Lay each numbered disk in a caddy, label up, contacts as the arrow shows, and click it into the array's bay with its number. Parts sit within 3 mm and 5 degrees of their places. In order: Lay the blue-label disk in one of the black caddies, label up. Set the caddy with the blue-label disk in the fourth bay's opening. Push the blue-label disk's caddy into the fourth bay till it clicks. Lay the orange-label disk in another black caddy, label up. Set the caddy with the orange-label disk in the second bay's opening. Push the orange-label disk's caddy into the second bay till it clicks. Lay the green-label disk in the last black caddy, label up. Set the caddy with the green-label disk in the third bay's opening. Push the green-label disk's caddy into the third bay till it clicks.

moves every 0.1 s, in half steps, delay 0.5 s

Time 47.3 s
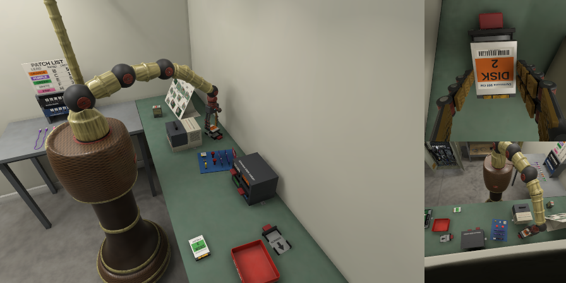C537 R492745622498600499426498433069e427617563

hold
hold
R498492493
hold
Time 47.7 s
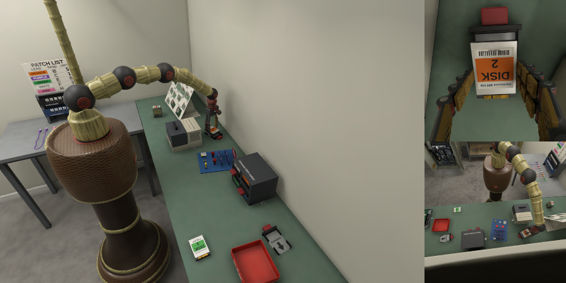C537 R492747622499600500427499432069e427618563

R497494495
hold
hold
R499494496
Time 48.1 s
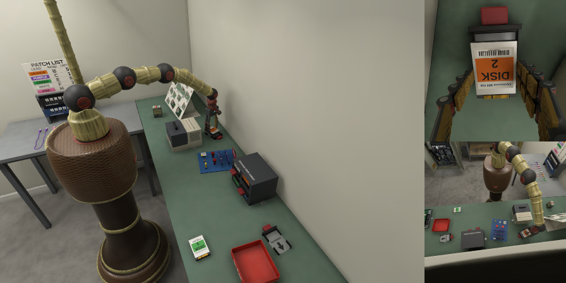C537 R492747623499600500427499432069e427618563

R500496494
R501500490
R499500489
R498500491502498501500
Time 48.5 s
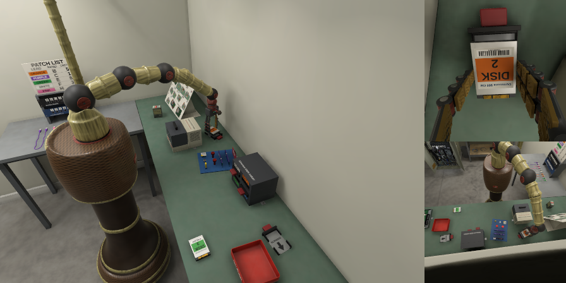C537 R492747622499600500427499432069e427618563

R498502493
R498504493
R497494497
hold
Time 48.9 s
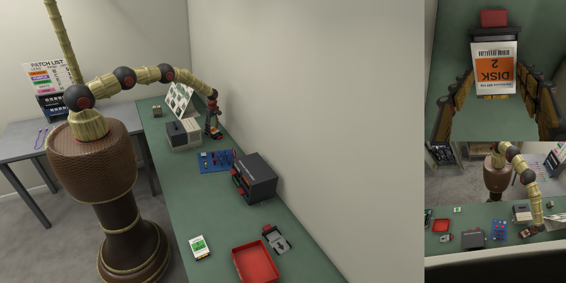C537 R493748621499600500427499432069e428619563

hold
hold
hold
hold
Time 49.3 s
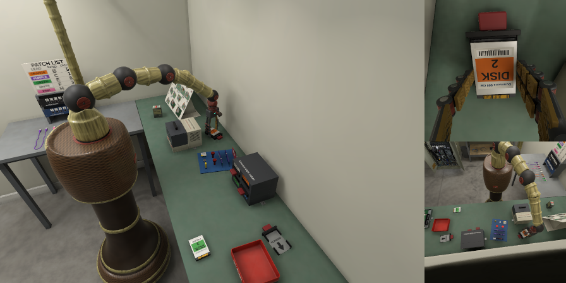C537 R493750620498600500427499431069e428620562

R497486497
R494480498
R491480504
R486490506498500499500
hold
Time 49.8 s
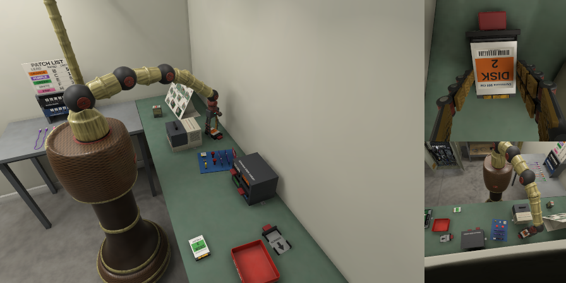C537 R493749621498600500427499431069e428619562

hold
R497494497
hold
R497494495
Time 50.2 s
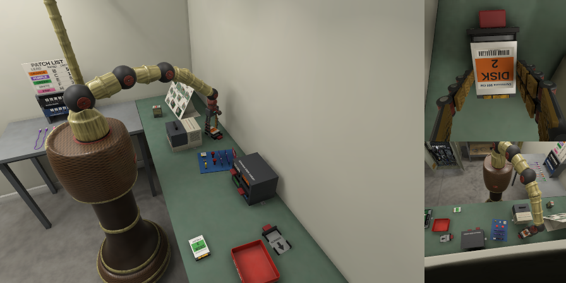C537 R491747622499600500427499432069e427617563

R500496494
R502498492
R505500491
R505500491
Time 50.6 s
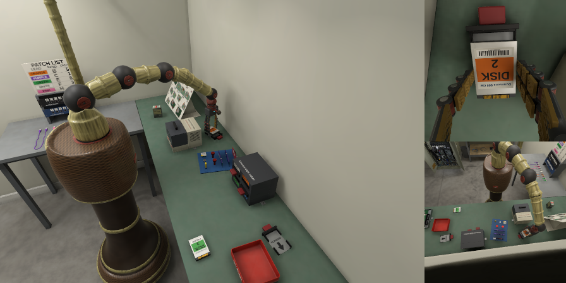C537 R491747622499600500427499432069e427617563

R502500492
R500502494502502499500
R500502494
R498504493
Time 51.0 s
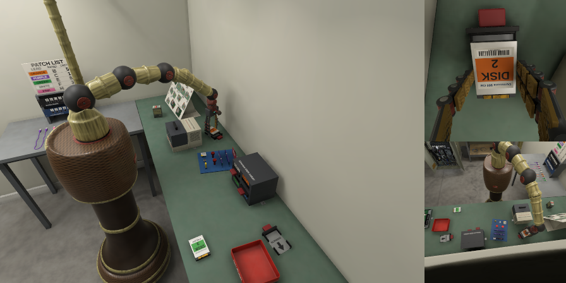C537 R492748621499600499427499431069e427618563

R499504496
R499504498
R497500497
hold
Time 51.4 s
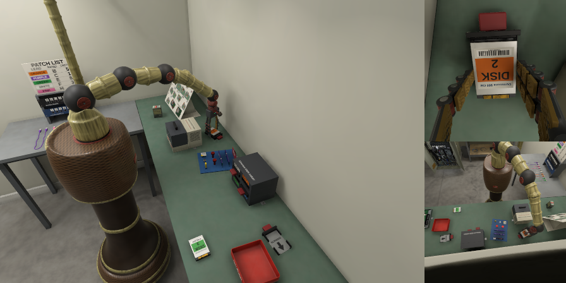C537 R493749620499600500427499432069e428619562

hold
hold
R497496495500500500519
hold
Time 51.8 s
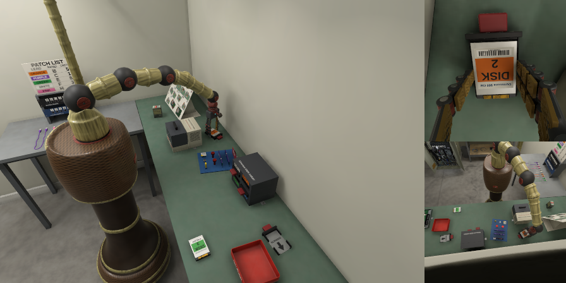C537 R493751620499600500427499432069e428622562

hold
hold
R497494497
hold
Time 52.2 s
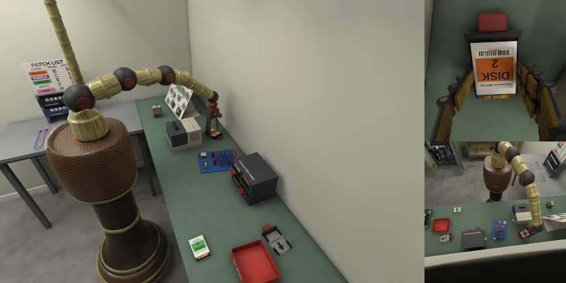C537 R493751620499600500427499432069e428621562

hold
hold
R499496496
R508500486
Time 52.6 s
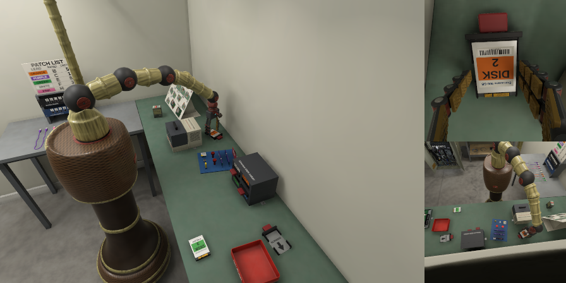C537 R493751620499600500427499432088e428622562

R518508474501498498480
R521512471
R515512475501500498500
R506506485
hold
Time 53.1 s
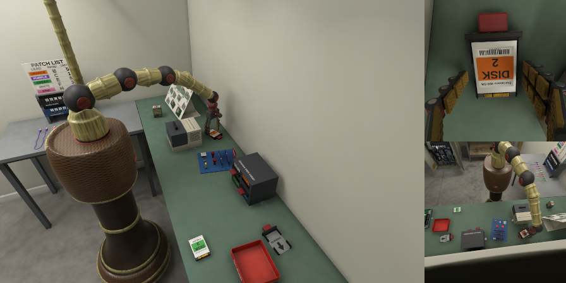C537 R494752620499600500427499432088e428623562

hold
R497494497501500498490
R497494497501500498490
hold
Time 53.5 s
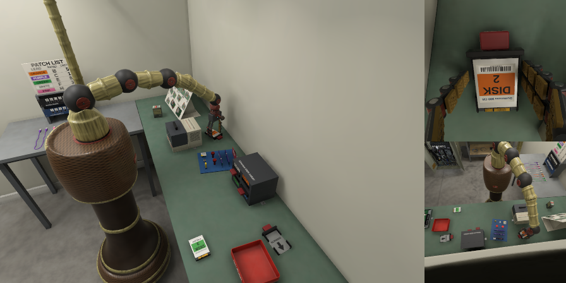C537 R498755615500600500427500432080e430626559

hold
hold
hold
hold
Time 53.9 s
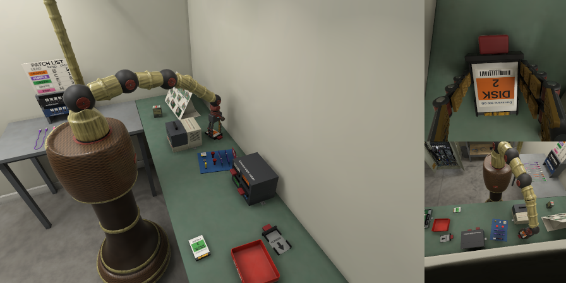C537 R498755615500600500427500432075e430625559

hold
hold
R497494495
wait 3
R495472494500502500500
R497446489500506500500
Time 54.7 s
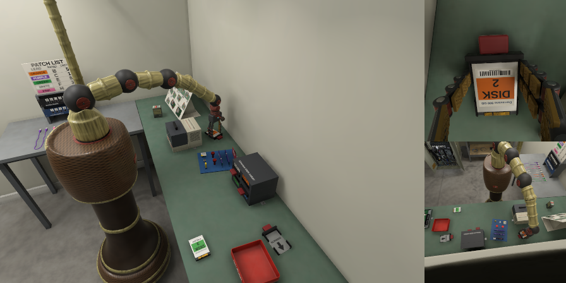C537 R498755615500600500427500432075e430625559

R500416473500520500500
R497402451500538500500
R497400432499554502500
R496404420499564502500
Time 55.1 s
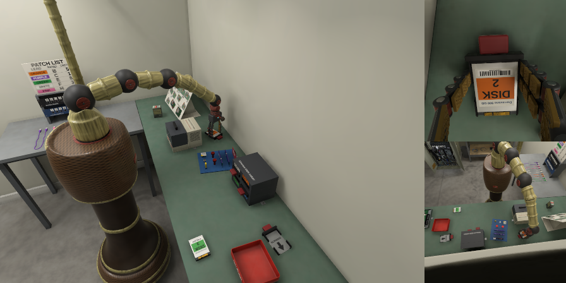C537 R498754614500600500427500432075e430623559

R496412412499570502500
R494416411499572502500
R486418411499574504500
R475420414498576501500
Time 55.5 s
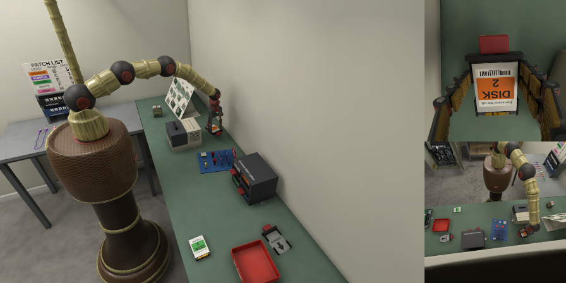C537 R498736606501600501412501453075e431600554

R455426416498578501500
R438436418499578502500
R427448427499572502500
R430458438499562502500
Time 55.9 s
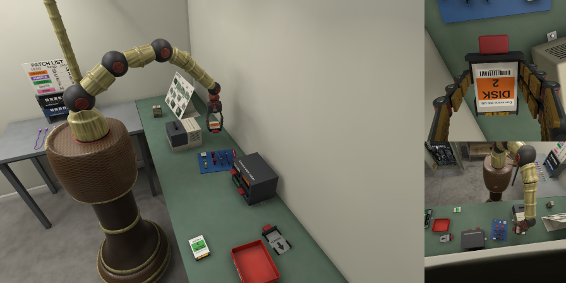C537 R497719587501600501400501504075e430579543

R446470455499546502500
R463482471499532502500
R482490484
R493494494499504502500
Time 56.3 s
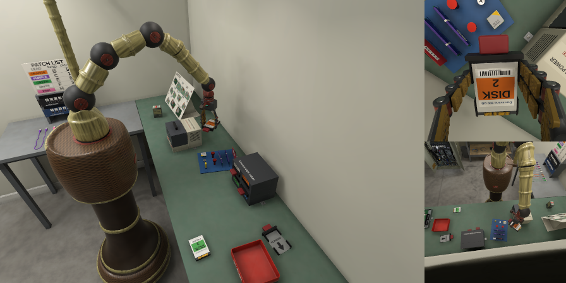C537 R483705568501600501421500562075e422559533

R499494498
hold
hold
B501495500
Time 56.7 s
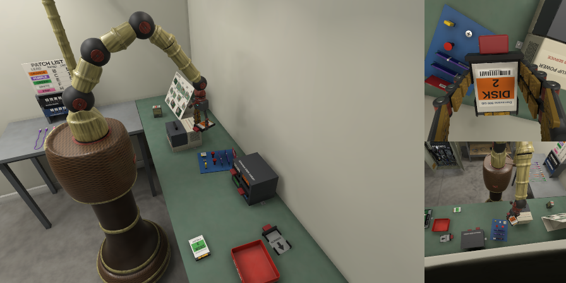C537 R477702563500600501435500576075e417552530

B503487500
B506478500
B509469499
B511460499
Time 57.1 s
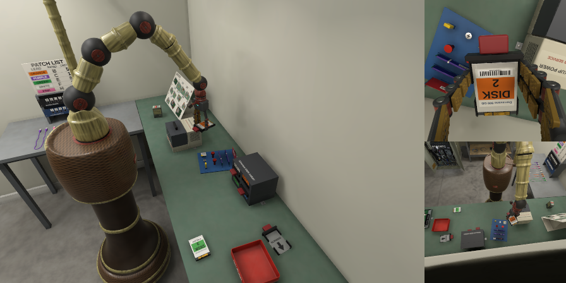C537 R477702563500600500435499576075e418552530

B513453500
B515446500
B516441499
B517437499
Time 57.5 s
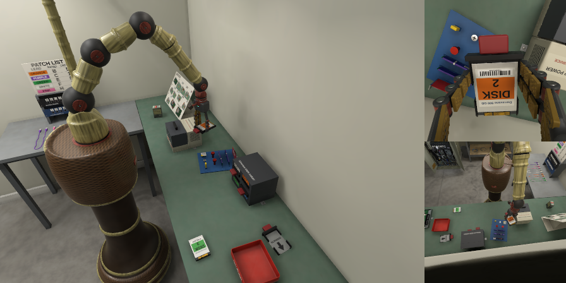C537 R480702555500600500435500576075e421552521

B517434499
B518433499
B518433499
B518434499
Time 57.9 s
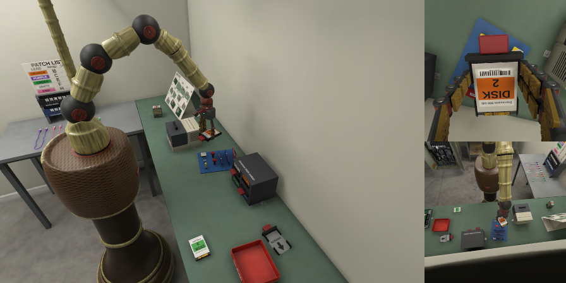C537 R490702533500600500435500576075e430552499

B517436499
B516440499
B514446499
B513452499
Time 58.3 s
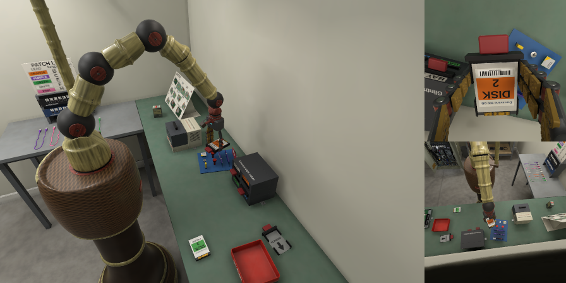C537 R501702505500600501435499576075e441552472

B511459499
B509467500
B506477500
B504486500
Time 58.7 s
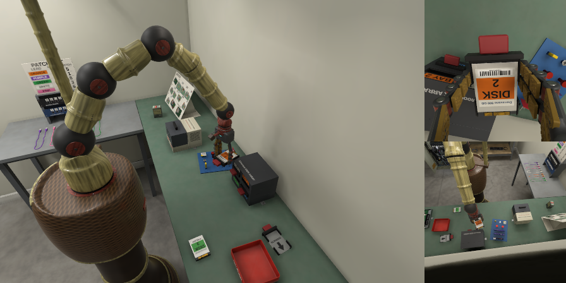C537 R512702477500600501435499576075e452552447

hold
hold
R496498499500502500500 B500500500
R485512485500510500500
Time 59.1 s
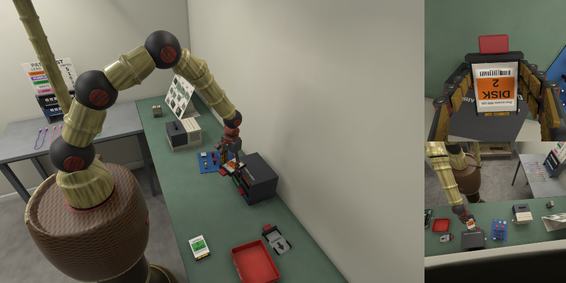C537 R517702466500600501435499576075e457552433

R476532466501520498500
R473556455501530498500
R475568455501536498500
R486566469500532500500
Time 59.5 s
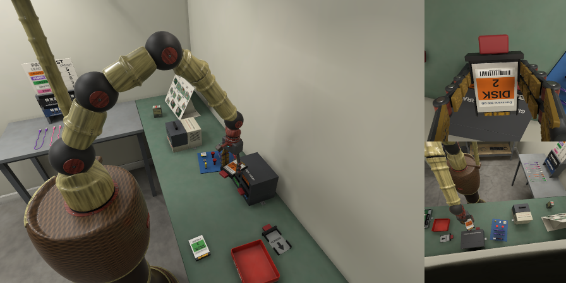C537 R517702465500600500436500577075e458552432

R500548485500522500500
R506524493500510500500
hold
hold
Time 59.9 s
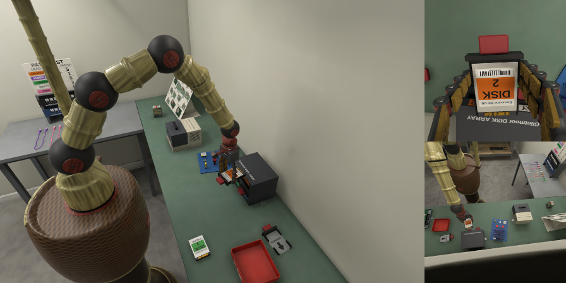C537 R513714457500600500453500588075e461557431

hold
R504510501
R513526506
R519526507
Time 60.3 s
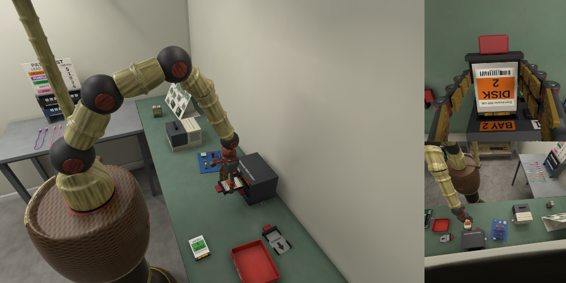C537 R514722456500600500462500592075e465562431

R521512508
R519500506
R517494505
R521494506
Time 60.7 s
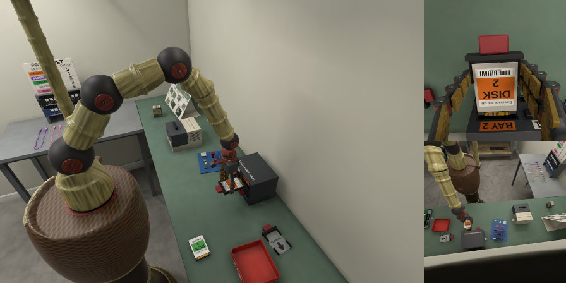C537 R515725456500600500462500592075e466565432

R526496510
R534494512
R534494512
R532494511
